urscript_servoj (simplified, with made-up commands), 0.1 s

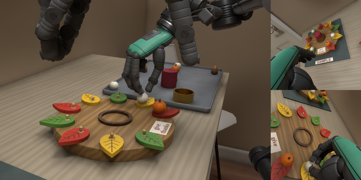R joints 56 59 -60 133 46 -71 44, 427 -107 71, 0 0 -100, 90 44 0, 9, tips 15 35 123, 23 58 125, 6 60 125, -10 41 63, -22 40 57. L joints 58 78 -29 132 71 -87 47, 440 269 232, 0 0 -100, -100 0 0, 96, tips 15 12 123, 21 -106 124, 4 -106 125, -13 -107 122, -28 -104 102. Torso joints 234. Base. Camera 416 530 282, 4 -95 -32, -100 -7 6
right: servoj([0.9837, 1.0219, -1.0484, 2.3214, 0.7991, -1.2383, 0.7615])
right: rq_move(232)
right: set_thumb([0.015, 0.035, 0.123])
right: set_index([0.023, 0.058, 0.125])
right: set_middle([0.006, 0.060, 0.125])
right: set_ring([-0.010, 0.041, 0.063])
right: set_little([-0.022, 0.040, 0.057])
left: servoj([1.0089, 1.3569, -0.4997, 2.3013, 1.2375, -1.5162, 0.8172])
left: rq_move(0)
left: set_thumb([0.015, 0.012, 0.123])
left: set_index([0.021, -0.106, 0.124])
left: set_middle([0.004, -0.106, 0.125])
left: set_ring([-0.013, -0.107, 0.122])
left: set_little([-0.028, -0.104, 0.102])
set_torso([0.234])
set_base([0.000, 0.000, 0.0000])

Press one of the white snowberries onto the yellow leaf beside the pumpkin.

right: servoj([0.9814, 1.0209, -1.0503, 2.3191, 0.7951, -1.2367, 0.7613])
right: rq_move(183)
right: set_thumb([0.015, 0.025, 0.124])
right: set_index([0.024, 0.067, 0.126])
right: set_middle([0.006, 0.067, 0.125])
right: set_ring([-0.010, 0.041, 0.065])
right: set_little([-0.021, 0.039, 0.059])
left: servoj([1.0089, 1.3561, -0.5001, 2.3009, 1.2368, -1.5165, 0.8172])
set_base([0.000, 0.000, 0.0003])
